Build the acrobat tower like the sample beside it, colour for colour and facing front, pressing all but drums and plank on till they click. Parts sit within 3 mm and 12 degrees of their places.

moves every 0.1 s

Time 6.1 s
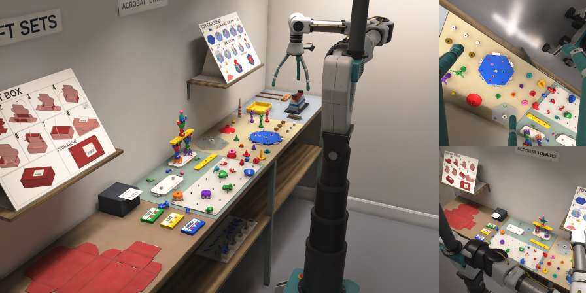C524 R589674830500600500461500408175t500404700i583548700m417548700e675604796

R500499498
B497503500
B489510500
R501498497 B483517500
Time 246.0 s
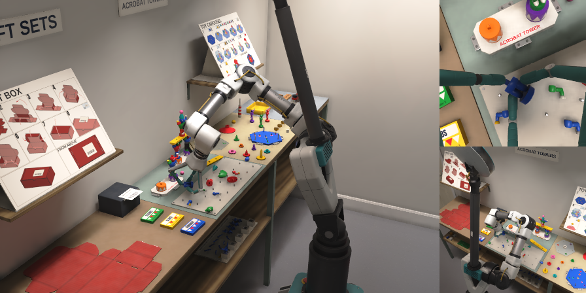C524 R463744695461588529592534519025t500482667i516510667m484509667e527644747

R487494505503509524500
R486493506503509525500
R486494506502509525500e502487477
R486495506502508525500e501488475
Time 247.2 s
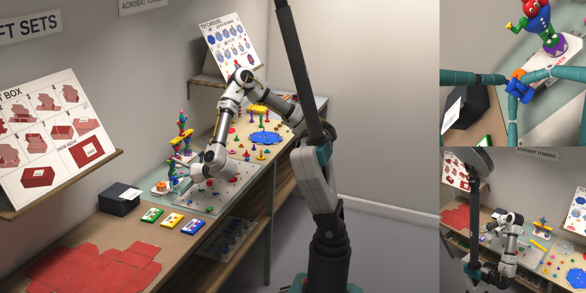C524 R446737703418537544543590503024t500482667i516510667m484509667e524642728

R480496508498503526500
R480496508498502526500t500503498i496499499e481531491
R479496509498501525500
R479497509499500522500e482533503
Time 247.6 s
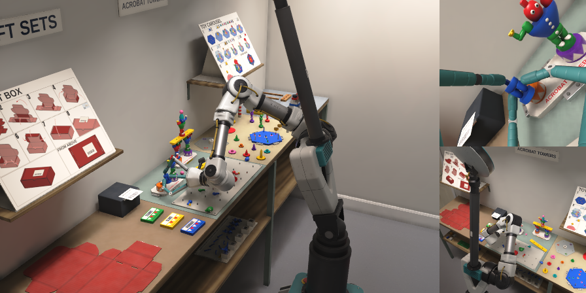C524 R439735706412515545518598500025t500482666i516510667m484510667e519650724

R480498509499500518500e486528503
R482499508499500513500e490521502
R487498506e494514502
Re497507501
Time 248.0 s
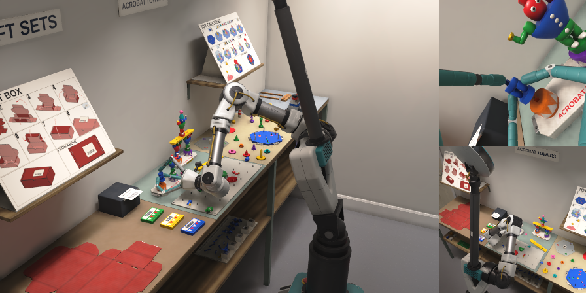C524 R434733709411504545504600499025t500482666i516510667m484510667e515657725

Ri495497498m505498498
hold
hold
hold
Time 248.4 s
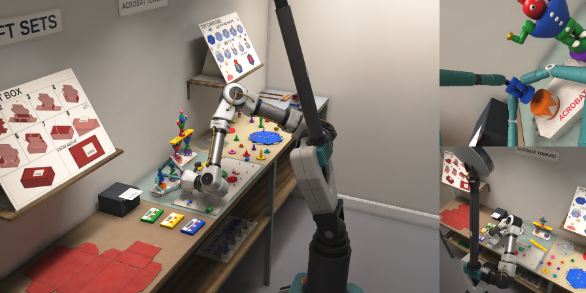C524 R433734709411503545503600499024t500482666i516510667m484510667e515657725

R500503499500501500500
R500505498
R500508498
R499508498500501501500
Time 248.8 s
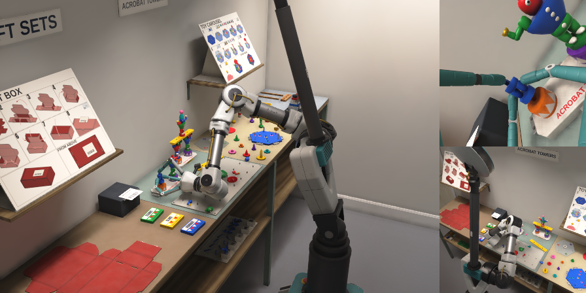C524 R433736709411503546503600499024t500482666i516510667m484510667e515659724

R500506499
hold
hold
hold
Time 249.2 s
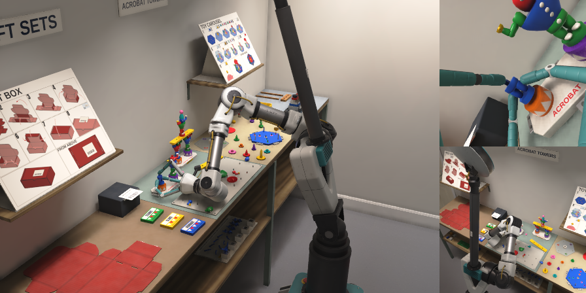C524 R433737709412503546503600499024t500482666i516510667m484510667e514661724

Rt500502499i496498498m503499499
Rt500501500i499499500m501499500
Rt500499500i501500500m499500500
Rt500499500i501501500m499501500
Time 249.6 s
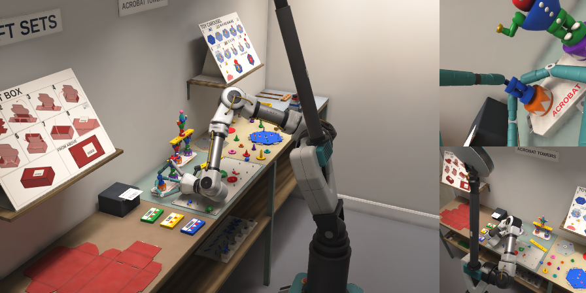C524 R433737709412503547503600499027t500480667i517510667m483510667e514661724

Rt500498500i502501500m499501500
Ri501501500m499501500
hold
Rt500499500
Ri501500500m499500500
hold
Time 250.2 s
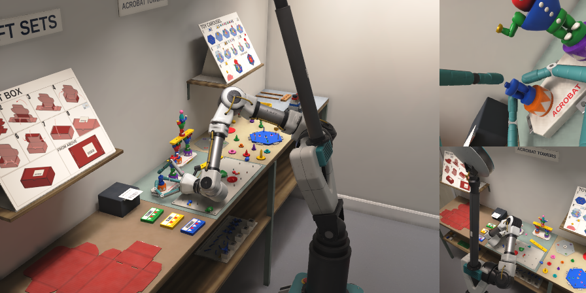C524 R433737709412503547503600499031t500478667i519511667m481511667e514661724

hold
R505498497
R509498494
R514498492
R516498491500500499500t500497500i502502500m497502500
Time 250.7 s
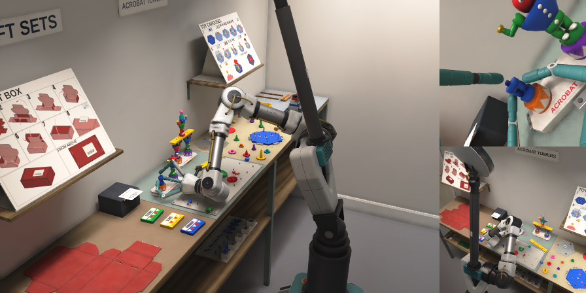C524 R435737708411503546503600499031t500478667i519511667m481511667e514660723

R519494491501500498500t500494500i505503500m495503500
R521489492502499495500
R525487494505499491500
R527486497508498486500e514471505
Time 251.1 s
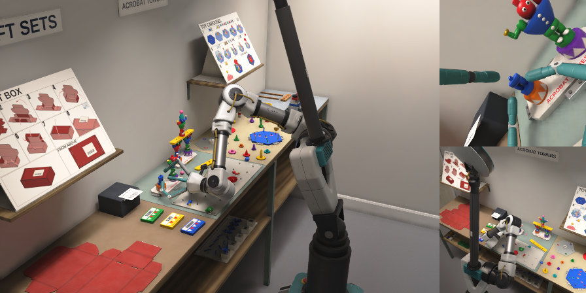C524 R441735706411506546507600501043t500472667i524514667m476514667e515657723

R529488500510497482500
R529490502511496479500
R529492504512495478500
R528494505512494477500
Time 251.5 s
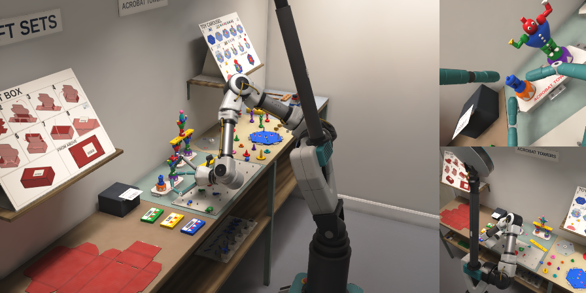C524 R450733706412519544526596512043t500472667i524514667m476514667e521647726

R527495505513493477500
R526495505512492477500e525470520
R525496506512491478500
R524497506511490478500e524479531
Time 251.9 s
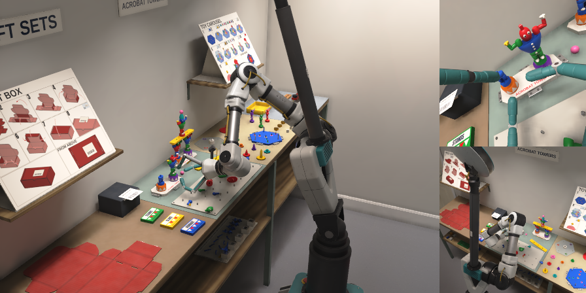C524 R458733708415534541546584527043t500472667i524514667m476514667e528637732

R524498506511489478500e521489541
R523498507511488478500
R522498508511487479500e523492543
R522498507511486479500e522498547
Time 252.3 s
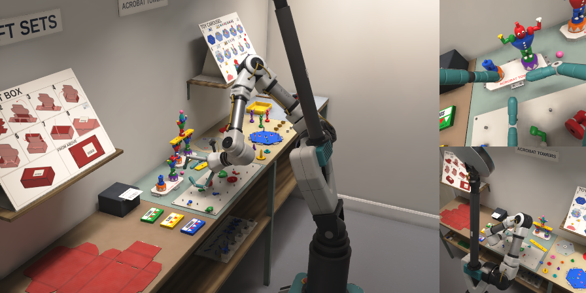C524 R465734710420549535560568542043t500472667i524514667m476514667e535633744

R522499507510486479500e522500546
R522500508509485479500e522507551
R521500508509484480500e522510551
R521499508509483481500e523510547
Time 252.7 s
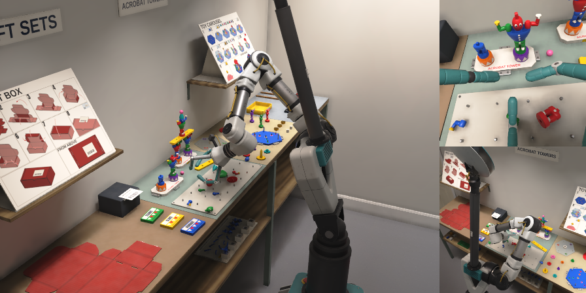C524 R472735712427562529565549558043t500472667i524514667m476514667e542633758

R521500508508482481500e526507543
R520501508508482482500e527503538
R521500507507481482500
R520501508506480482500e525514539
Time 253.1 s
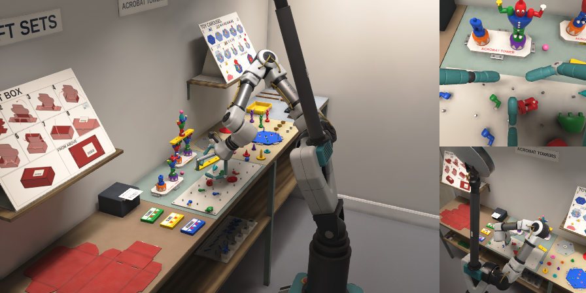C524 R479736715436573522561531573043t500472667i524514667m476514667e550634769

R520501508506480483500e522523544
R520502509505479483500
R520502509504479484500
R519502508504478484500
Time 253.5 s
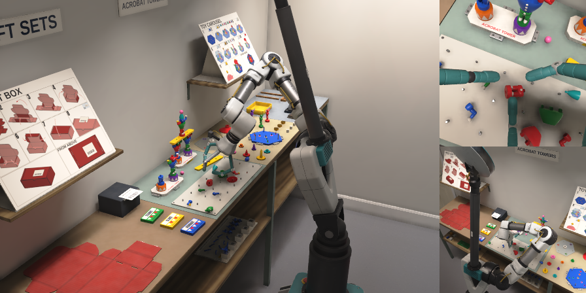C524 R485737717446583514548517586043t500472667i524514667m476514667e557640781

R520501508503478485500
R520502508503477485500
R519503508502477486500
R519503508501476486500
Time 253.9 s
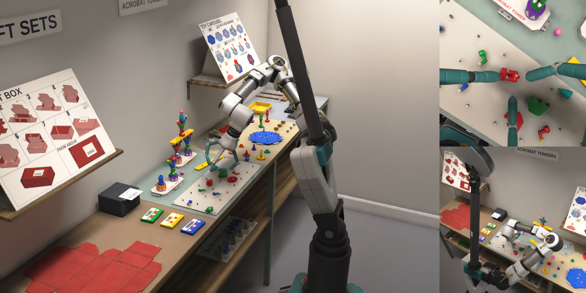C524 R492739719457590505529508596043t500472667i524514667m476514667e563646790

R519504508500476487500
R520504508499476487500e520524524
R520504509498476488500
R520505508498475489500
